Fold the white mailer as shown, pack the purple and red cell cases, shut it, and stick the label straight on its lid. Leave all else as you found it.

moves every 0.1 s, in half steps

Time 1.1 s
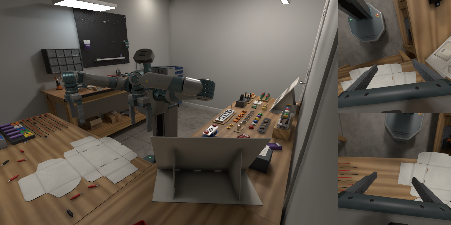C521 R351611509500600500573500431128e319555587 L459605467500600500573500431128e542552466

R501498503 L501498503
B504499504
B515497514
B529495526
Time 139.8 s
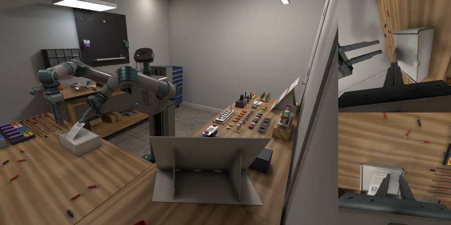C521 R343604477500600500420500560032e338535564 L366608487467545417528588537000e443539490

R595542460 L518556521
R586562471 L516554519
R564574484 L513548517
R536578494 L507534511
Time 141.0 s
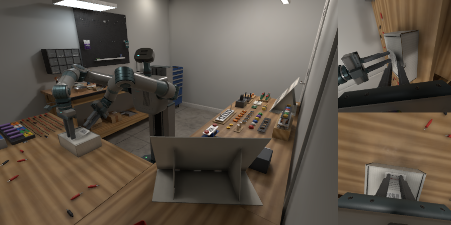C521 R357623473499600499420500560032e341543556 L370616494466546418528588538018e437540493

R501510503 L530458573e483426565
R501490503 L529460570e484432563
R504470505 L526466561500500500508e488436561
R517468522 L520476540e494458541
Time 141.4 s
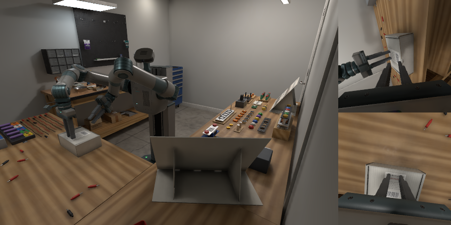C521 R357622473500600500420500560032e342543556 L374610504467546418529588538026e435529503

R531478541 Le498476522
R531512541
R521536527
R508540510
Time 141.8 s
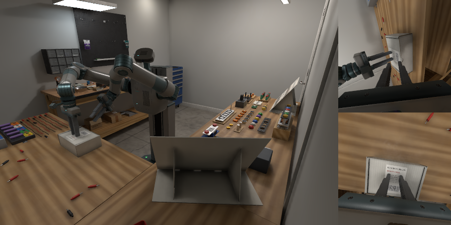C521 R361623478500600499420500559032e339539559 L375609506466546418528588537026e434526507

R504522505
R503490502
R506470506
R518466523
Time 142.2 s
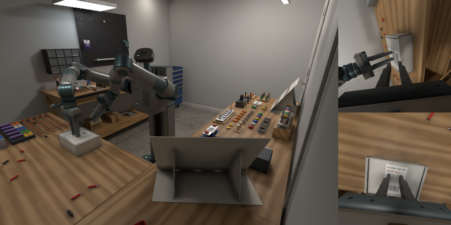C521 R361622478500600500420500559032e339540560 L375609506467546418529588538026e434526507

R530476540
R531510541
R519536526e493506503 L502498504
R510540511
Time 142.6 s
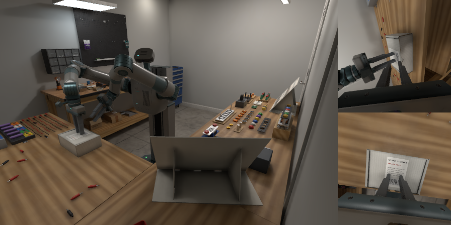C521 R365623484500600499420500560032e338537563 L375609506467546418528588537026e434526507

R503522502
R503488502
R507468504
R520466522
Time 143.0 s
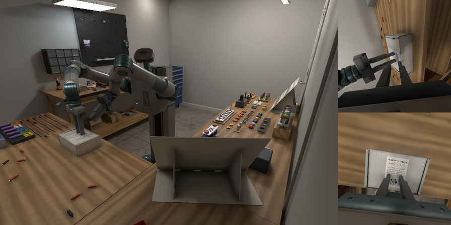C521 R365622484500600500420500559032e338536563 L375609506467546418529588538026e434526507

R531476538
R530510540
R519536526
R507540511
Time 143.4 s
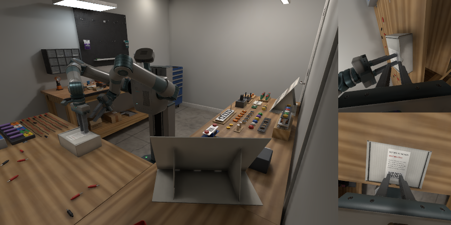C521 R369623489500600499420500559032e337534565 L375609506467546418528588537026e434526507

R503520502
R503478502
R499446502
R485408505
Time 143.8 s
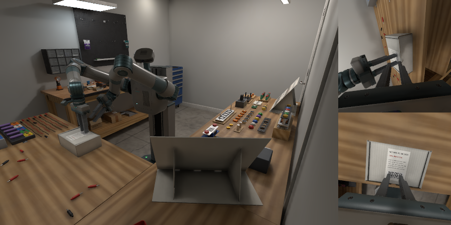C521 R369620489500600500420500559032e337534566 L375609506467546418529588538026e434526507

R463386510500500500515 L503492502
R431384516 L503468502
R406394519500500500532e478472543 L502440501500500500519
R394412519 L500418500
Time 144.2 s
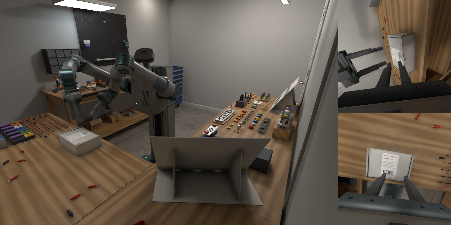C521 R358602491500600499420500559066e335528572 L375604506467546418529588538040e436524507

R403432520500500500511 L502412501500498500538
R435456514 L502432501
hold
R491492504502500501500
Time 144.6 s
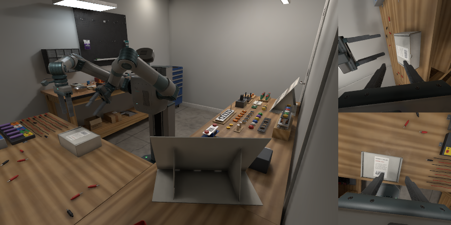C521 R347596493501600499420501559077e331526577 L375594506467546417529588538064e442517507

hold
hold
hold
L503498502
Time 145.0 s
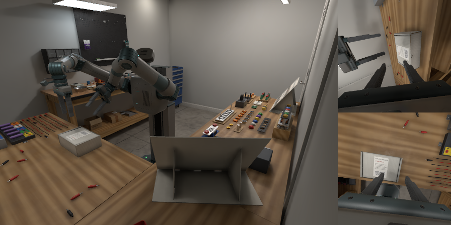C521 R347596493500600500420500560077e332526577 L375594506467546417528588538064e442517507

hold
hold
hold
R503498499
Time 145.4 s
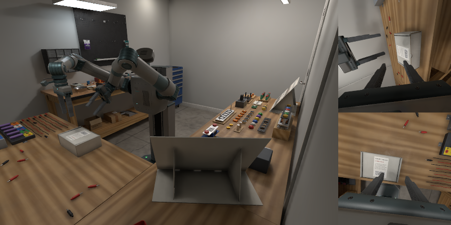C521 R347596493500600500420500560077e332526577 L375594506467546417528588538064e442517507

hold
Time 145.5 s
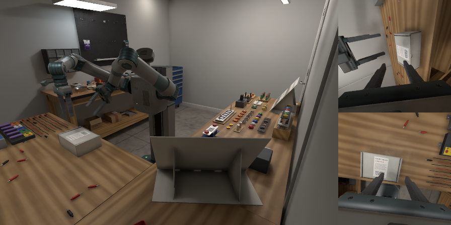C521 R347596493500600500420500560077e332526577 L375594506467546417528588538064e442517507

hold
hold
hold
hold
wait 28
done
